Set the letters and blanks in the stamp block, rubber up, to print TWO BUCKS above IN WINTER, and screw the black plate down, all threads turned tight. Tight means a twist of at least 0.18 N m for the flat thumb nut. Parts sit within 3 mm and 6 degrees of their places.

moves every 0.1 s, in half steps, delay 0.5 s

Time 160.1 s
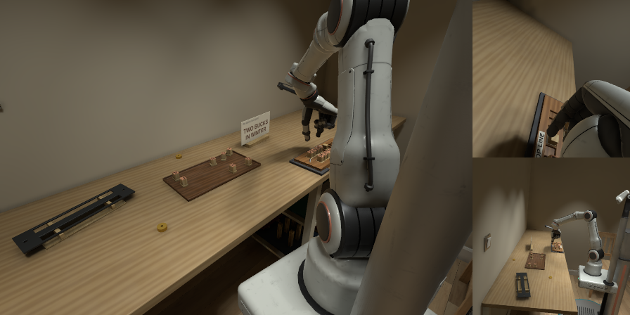C527 R576595483500600506589497545024t521535676i522598678m509561605r486558591l469555582e553493363

R387500492503534503500
R389502493503534503500
R385502492505536504500
R388504490505536504500
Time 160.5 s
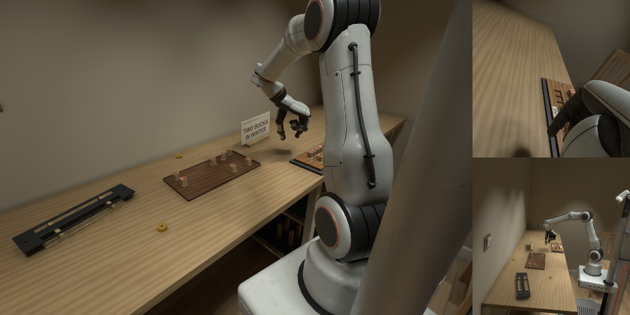C527 R555595482500599510597497522024t521534676i521599678m509562605r486558593l470555584e546495368

R390508491503534503500
R392514491504534501500
R394520492504534501500
R401522494504530501500
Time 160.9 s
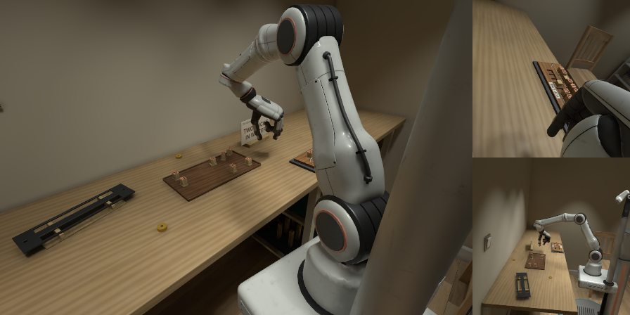C527 R530595480503599514600498495024t521534676i521599678m509562605r486557594l470555585e536501376

R424520495504522501500
R453514496504514501500
R482506498501508503500
R494502500499502502500
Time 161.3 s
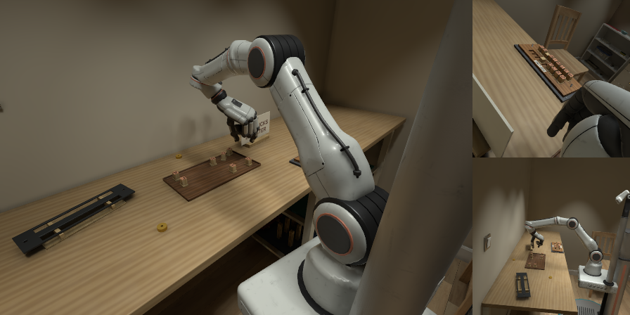C527 R504598479508598517594498466024t521534676i521599678m509562605r486557594l470555585e519517387

hold
hold
R503498499
hold
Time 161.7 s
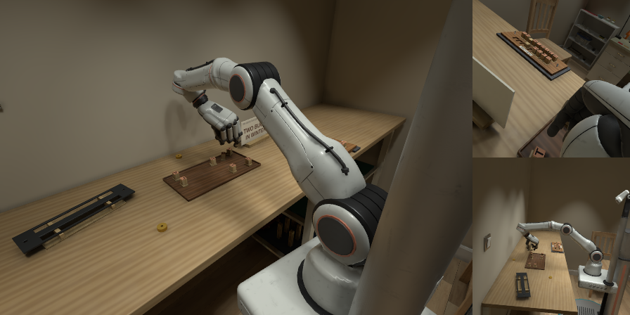C527 R492601478510598518589499454024t521534676i521599678m509562605r486557594l470555585e512526392

R504498499
R506498500
hold
hold
hold
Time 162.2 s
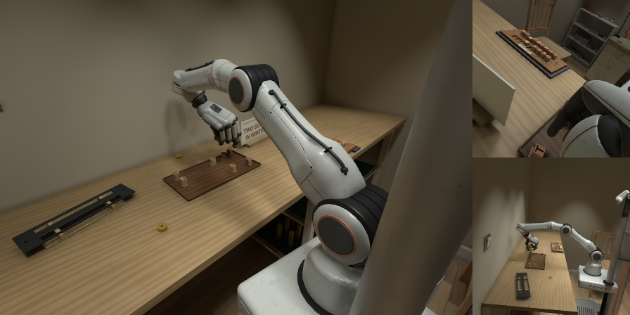C527 R492601478510598518589499454024t521534676i521599678m509562605r486557594l470555585e511528392

R504506501t500505500i500496500
R505514504t500510500i500490500
R503520503t500511500i500489500
R502520501t500511500i501488500
R503520499t500503499i500496499
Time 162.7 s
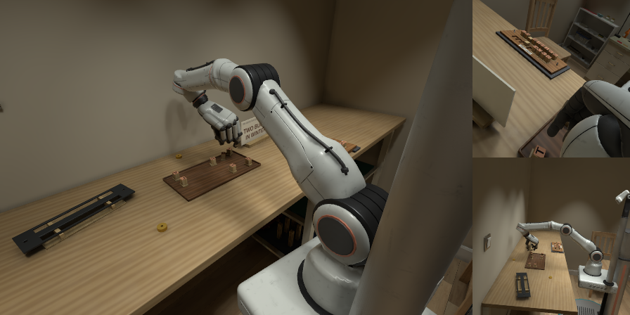C527 R492601478510598518589499454024t521534676i521599678m509562605r486557594l470555585e512527392

R503516499t501513496i502486496m500500497r500500497l500500497
R501512498t500502500i500498500m499500500r500500501l500500501
R501508498t500506499i501493499m500500499r500500499l500500499
Rt501518494i503481493m500500496r500501497l500501497
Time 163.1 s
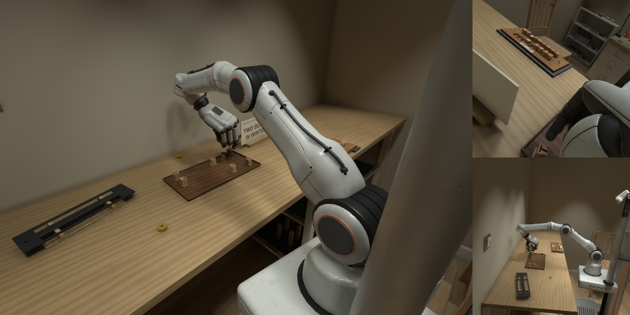C527 R493604479510598518589499454009t521544677i522589678m509561605r486557594l470555585e512528393

R502502501500502500500t503529489i505471488r500500496l501501496
Rt502524491i504476490m500500495r500500496l501501496
R503498499i504476491m500500496r500500496l501501497
R503488499t502522492i504478491m500500496r500501496l501501497
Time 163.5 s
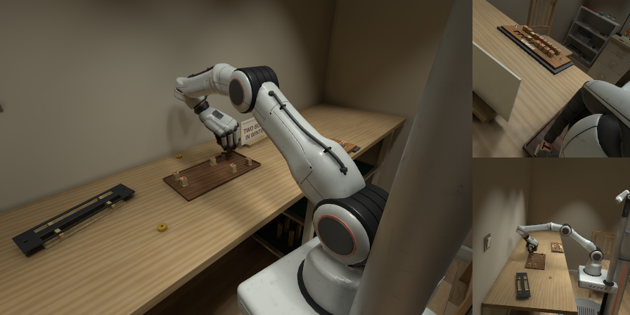C527 R493607479510598518589499454003t522548676i522584678m509562604r486557593l470555584e512529393

R506476500500498500500t502521493i504479492m500500496r500501496l500501497
R522458503500494500500t502520493m500500496r500501496l500501497
R545448504500488500500t502519494i503480493m500500496r500501496l500501497
R571448507500480500500t502518494i502481493m500500496r499501496l500501497
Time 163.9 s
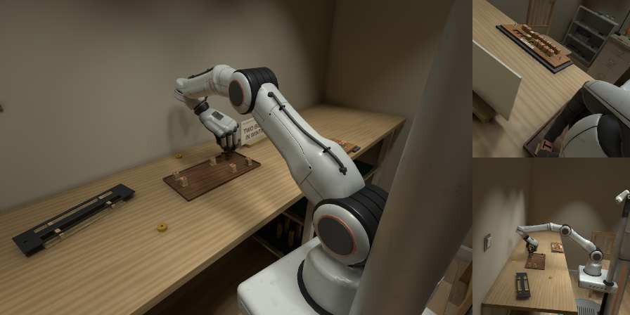C527 R493608479510598518589499454001t521550676i522582677m509562599r486557588l470557579e511529394

R591456510500474500500m500501496r499501497l500501497
R601474513500472500500t502517495i503482494r499502498
R605490514501472498500i503483494m500501498
R603498513501474498500t502516495r500502499
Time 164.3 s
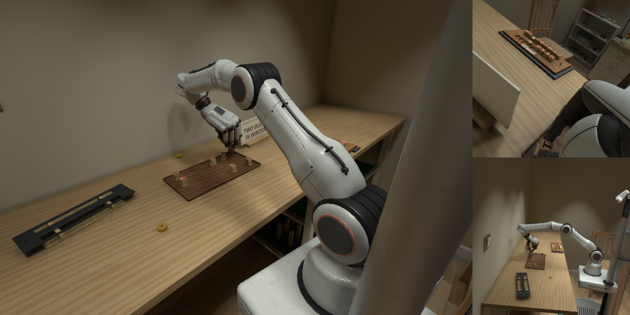C527 R496602480510598518590499457001t521550676i523583678m509562594r486558583l470558575e513527393

R605498512503472499500t502516495i503484494
R605496512503472499500t502515496i502485495
R601496513501472498500t502514496
R603498513501472496500
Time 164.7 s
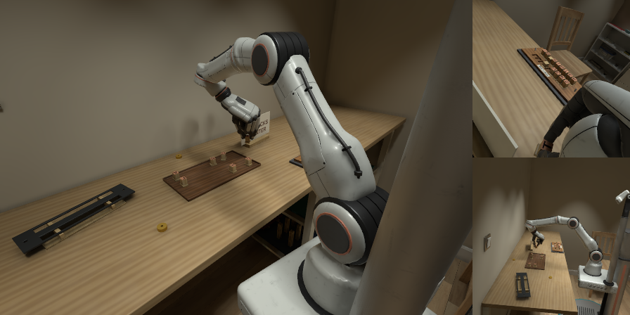C527 R515595482505598519597500475002t521549676i522583678m509563590r486560580l469559572e524512385

R603498513501472496500i502486495
R603498513501472498500t502514496
R603496513503472499500t502513496i502487496
R605496512503472499500
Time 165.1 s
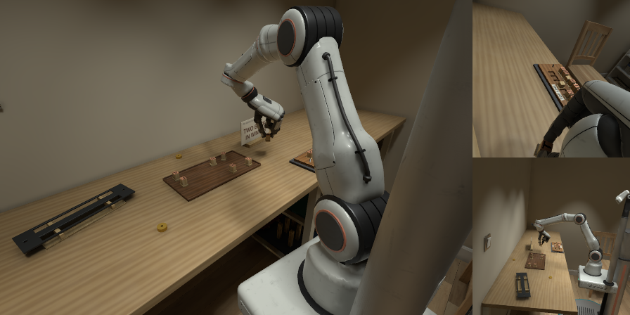C527 R538595485501598521600500497003t521549676i523583678m510564589r486561579l469559572e536502376

R605496512503472499500
R605498514503472497500
R605498514503472497500
R605498514501472498500t501512497i502488496
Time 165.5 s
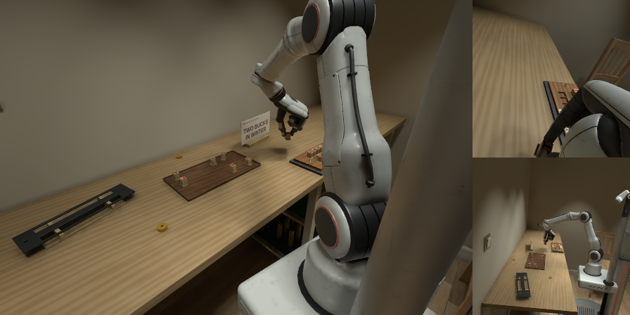C527 R562595489496598520598500522003t522549676i522583678m510564589r486561579l469559572e548495368

R605498514501472498500
R598504514503474499500t501511497
R591508511503476499500
R570510509503482497500
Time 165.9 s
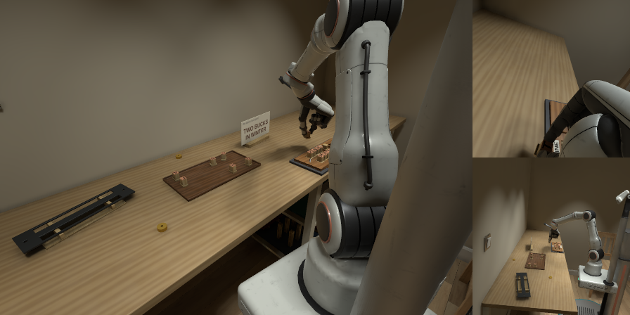C527 R582595492492598520592499540003t522549676i522583678m510564589r486561579l469559572e554494365

R546506506503490497500t502510497i502489497
R520504502503496499500
R506500500
Rt501509497i501490496
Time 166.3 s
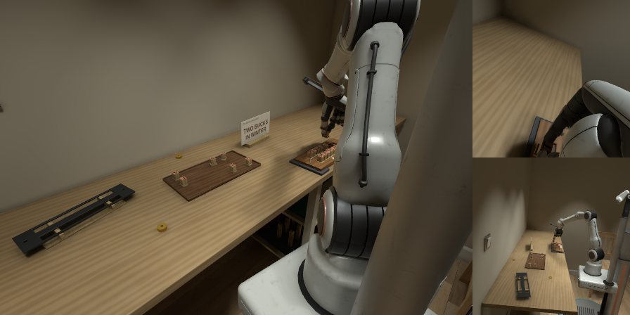C527 R603596495488598517581500559003t522549676i523583678m510564589r486561579l469559572e562495366

Ri501491497
Rt501508498
Rt501512496i501488496
Rt501515496i502485495
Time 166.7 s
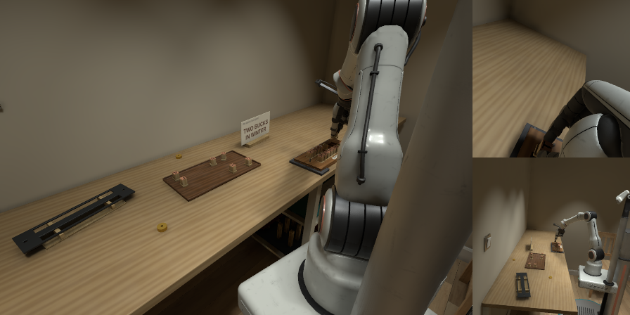C527 R612597496487598517576498564003t522549676i523583678m510564589r486561579l469559572e567496369

R496498499t502516496
Ri503484495
R497498497
Rt501513496i502486495
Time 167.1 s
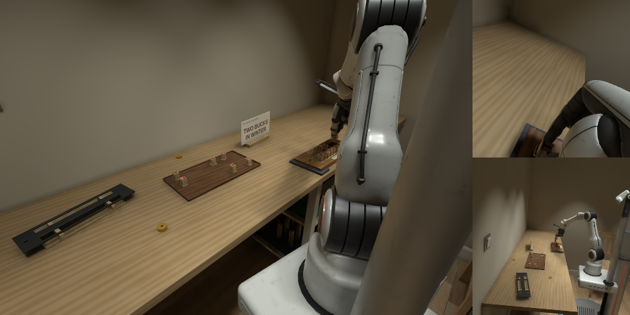C527 R612597496488598518577498564003t522548676i523583678m510564589r486561579l469559572e567496369

Rt501511497i501488496
R501504498t501508498i501491497
R501516498t501507498
R499526497i501492498
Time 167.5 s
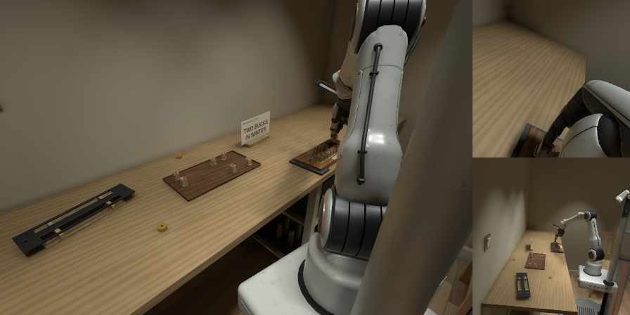C527 R611597496488598518577498564003t522549676i523583678m510564589r486561579l469559572e567496369

R499528497t501507498i501493498
R501524498
R501518498t501506498
R499512497500500500500
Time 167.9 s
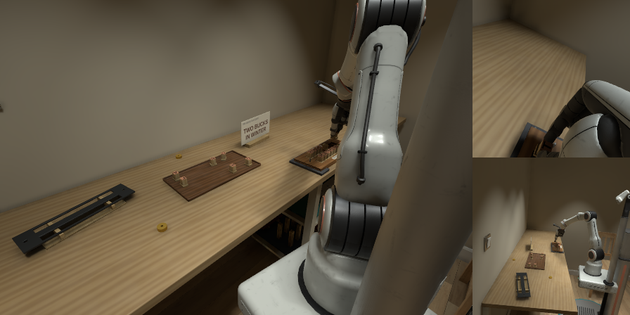C527 R611598496488598518577498564003t522549677i522583678m510564589r486561579l469559572e567496369

R499510497t501507498
R498506499t501509498i501491497
Rt501511497i501490496
Rt502512497i502489497
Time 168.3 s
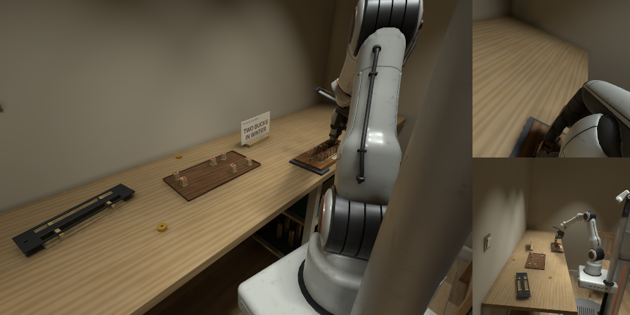C527 R611604496488598518577498564004t522548676i522583678m510564589r486561579l469559572e567497371

Ri502488496
Rt502515496i502486496
Rt501508498i501492498
R499500497t500501500i500499500
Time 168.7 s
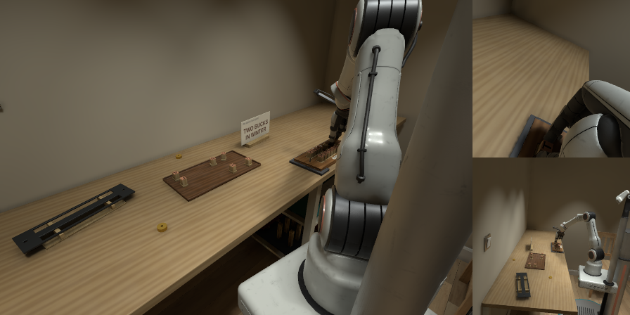C527 R611606496488598518577498564003t522548676i522583678m510564589r486561579l469559572e568498372

Rt500499500i500501500
R501500498t500498500i500501500
Rt500498499i500502499
Rt500497500i499503500
Ri499503500
Ri499503500m500500503r500499502l500499502
R498490499m500496506r500495505l501496504
R496478499i500502500m499498509r500497508l500499506
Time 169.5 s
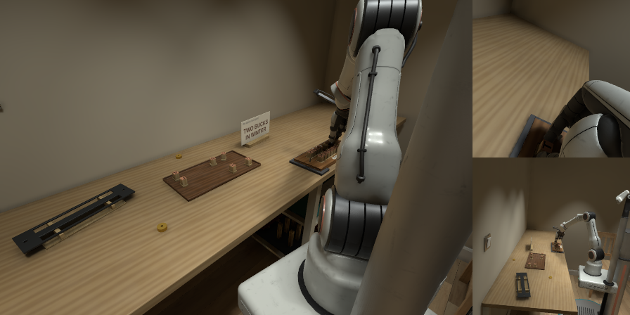C527 R611606496488598517577498564006t521546677i522584678m510564589r486561579l469559572e568498372

R489466495498500499500t500496500i500505500m499500505r500499505l501499504
R470458489t500490500i500509500m500500504r500500503l501499508
R445458483498504499500m500500503r500500503
R418470474497506497500m500500503
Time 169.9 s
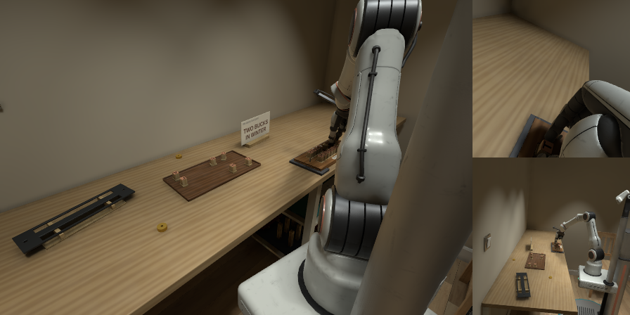C527 R611606495488598517577498564010t521544676i522588678m510563591r486560581l469559573e567498371

R400482471497506497500m500500503r500500503
R394492469494508498500m500500503r500500503
R394498469494508498500m500500503r500500503
R394500469494506498500m500500503r500500503
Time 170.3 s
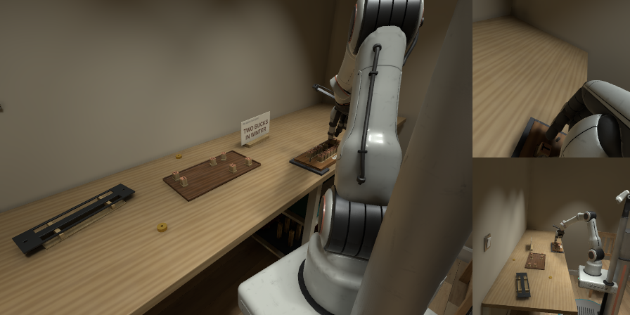C527 R608600495488598517577498564016t521540677i522593678m509562598r486558587l469556579e566496368

R392500469494506498500m500501503l500500501
R394500469494508500500
R394500469494508500500
R392500469494506500500
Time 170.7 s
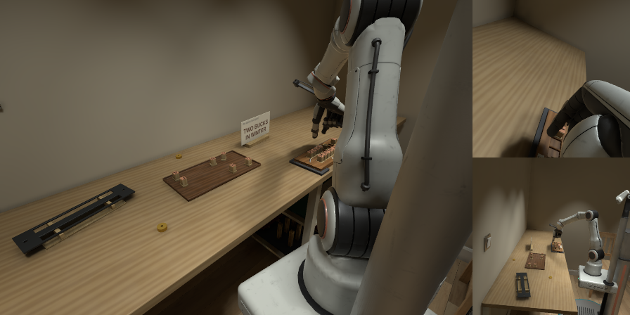C527 R588595489491598515580498560024t521534676i522598678m509561602r486557591l470555584e558492361

R396500470494506500500
R392500469494506500500
R392502469494506500500
R394502469494506500500
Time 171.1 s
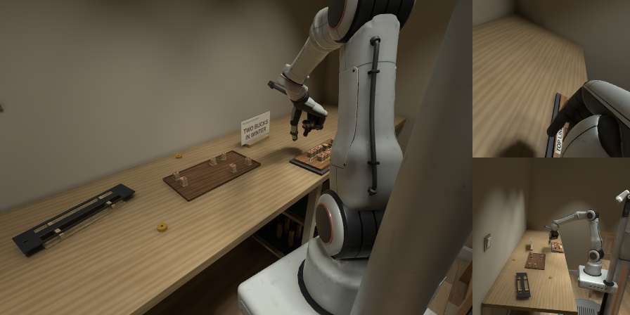C527 R566595482494599513584498555025t521534677i522598678m509561605r486557594l469555585e552491357

R394502469494506500500
R392500469494506500500
R394500469492508500500
R396500470494508500500
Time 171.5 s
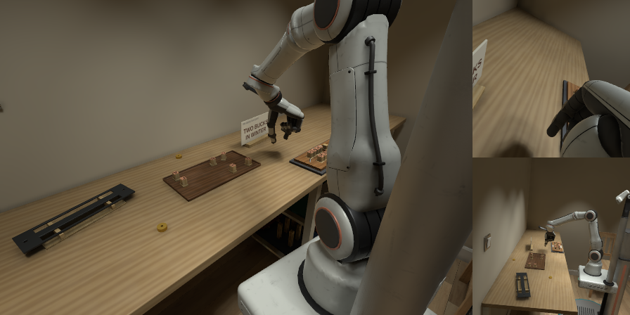C527 R543595476496599510586498550025t521534677i522598678m509562605r486557594l469555585e546491357

R394504469494506500500
R394510469493506502500
R400516471493506502500
R402520472494506500500
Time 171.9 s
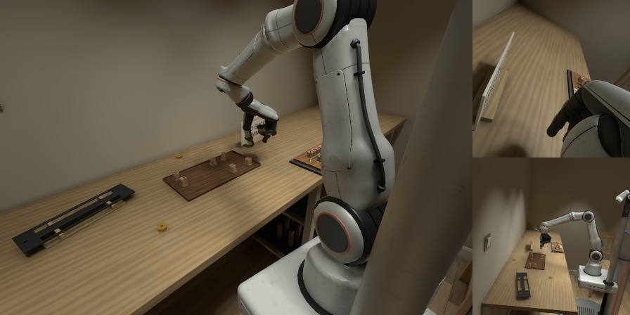C527 R517595468499600507589498545025t521534677i522598678m509562605r486557594l469555585e536494361

R414520473496506501500
R439516481496504501500
R469508490
R489504496
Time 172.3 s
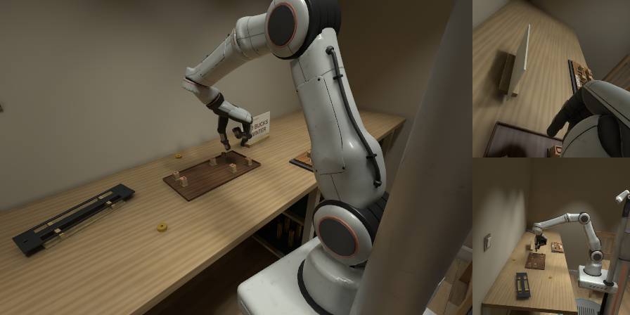C527 R494597461500600503592499540025t521534677i522598678m509562605r486557594l469555585e525499366

hold
hold
R502498501499500502500
R502502501t500505500i499496500
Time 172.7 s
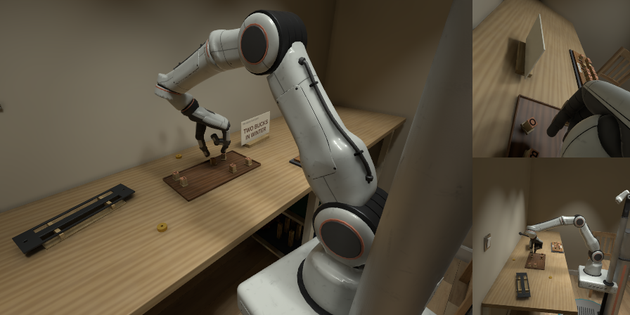C527 R479600457502600500593498536025t521534677i522598678m509562605r486557594l469555585e517504369

R501508504t500511500i500490500
R501516504t500512500i500488500
R501520504t500507500i500492500
R501520503t501506498i501492498m499500499r500500499l501500499
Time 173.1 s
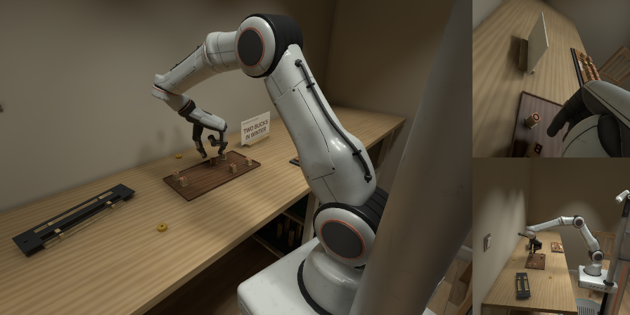C527 R477601456501600500593499536025t521534677i522598678m509562605r486557594l469555585e516505369

R502518501t500499500i500498500m499500500r499500500l501500500
R503514499t500499500i500499500
R503512499t501512497i502488496m500500498r500500498l500500498
Rt503526491i505474490m500500495r500500496l501500496
